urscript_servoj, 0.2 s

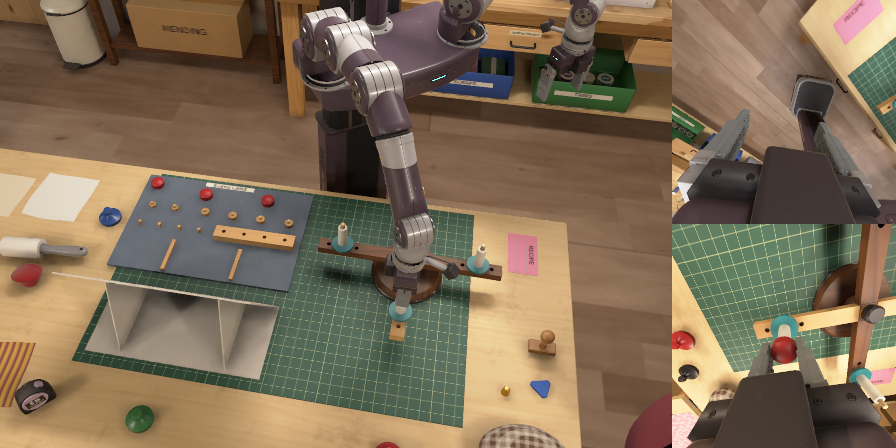R joints 6 66 5 65 0 44 120, 575 -240 171, -1 0 -100, -82 58 1, 35. L joints 35 5 25 124 0 26 -35, 285 345 313, 0 0 -100, 0 -100 0, 94. Torso joints 947. Base. Camera 1167 -665 1311, -57 25 -78, 42 91 -1
servoj([0.1003, 1.1527, 0.0939, 1.1402, -0.0018, 0.7602, 2.0879]) # right
rq_move(160) # right
servoj([0.6093, 0.0864, 0.4338, 2.1692, -0.0010, 0.4520, -0.6084]) # left
rq_move(0) # left
set_torso([0.947])
set_base([0.000, 0.000, 0.0000])

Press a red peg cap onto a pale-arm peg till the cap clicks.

servoj([0.0980, 1.1450, 0.0906, 1.1424, -0.0021, 0.7766, 2.0909]) # right
rq_move(187) # right
servoj([0.6098, 0.0874, 0.4344, 2.1689, -0.0002, 0.4510, -0.6097]) # left
set_base([0.000, 0.000, 0.0003])
